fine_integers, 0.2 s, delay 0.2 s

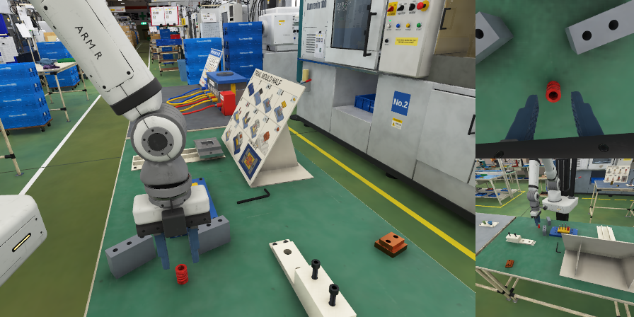R 477 73 53, 0 0 -100, 96 28 1, 38. Base. Camera 598 -315 405, -4 91 -40, 100 2 -4
47696,7328,5343,18795,25164,105,3824,0,0,0

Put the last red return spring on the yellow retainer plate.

47577,7299,4206,18789,25143,91,3824,3,1,0
